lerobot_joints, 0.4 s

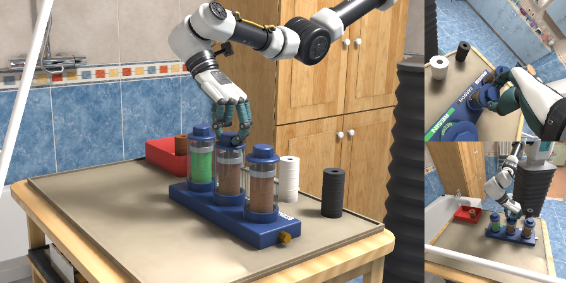R joints 50 29 53 57 -105 -85, 538 -388 990, 0 0 -100, 21 98 0, 33, tips 13 21 124, 24 70 125, 6 69 125, -10 43 56, -22 42 51. Torso joints 447. Base. Camera 1429 112 1244, -83 -50 -25, -52 85 0
{"j1.pos": 49.6, "j2.pos": 28.8, "j3.pos": 52.7, "j4.pos": 57.2, "j5.pos": -105.1, "j6.pos": -85.0, "grip.pos": 34, "thumb_x.pos": 13.3, "thumb_y.pos": 21.2, "thumb_z.pos": 124.4, "index_x.pos": 23.8, "index_y.pos": 69.6, "index_z.pos": 125.4, "middle_x.pos": 5.9, "middle_y.pos": 68.8, "middle_z.pos": 125.3, "ring_x.pos": -9.9, "ring_y.pos": 43.4, "ring_z.pos": 55.7, "little_x.pos": -21.7, "little_y.pos": 41.8, "little_z.pos": 50.9, "t1.pos": 446.6, "forward.pos": 0.0, "left.pos": 0.0, "turn_left.pos": 0.0}

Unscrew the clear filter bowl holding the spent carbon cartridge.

{"j1.pos": 32.4, "j2.pos": 33.5, "j3.pos": 78.4, "j4.pos": 58.5, "j5.pos": -88.1, "j6.pos": -47.2, "grip.pos": 52, "thumb_x.pos": 15.3, "thumb_y.pos": 14.3, "thumb_z.pos": 124.3, "index_x.pos": 23.9, "index_y.pos": 77.8, "index_z.pos": 125.2, "middle_x.pos": 6.0, "middle_y.pos": 78.9, "middle_z.pos": 125.4, "ring_x.pos": -9.9, "ring_y.pos": 42.4, "ring_z.pos": 58.7, "little_x.pos": -21.7, "little_y.pos": 40.8, "little_z.pos": 53.9, "t1.pos": 446.6, "forward.pos": -0.1, "left.pos": 0.1, "turn_left.pos": 0.0}
